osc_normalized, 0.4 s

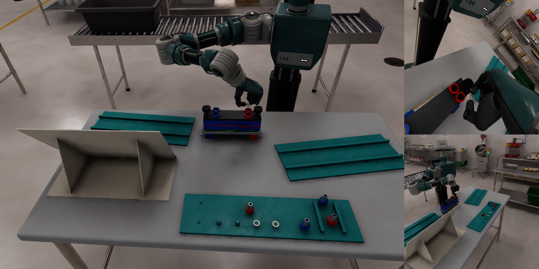R 351 -121 161, 1 -1 -100, -56 83 -2, 6, tips 18 32 107, 18 60 108, 6 45 63, -10 43 56, -22 42 51. Base. Camera 1182 -19 751, -71 -24 -66, -29 96 -4

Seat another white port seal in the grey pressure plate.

[-0.207, 0.006, -0.137, 0.008, -0.013, 0.343, 1.00, 0.000, 0.000, 0.000, 0.000, 0.000, 0.000, 0.000, 0.000, 0.000, 0.000, 0.000, 0.000, 0.000, 0.000, 0.000, 0.000, 0.000, 0.000]
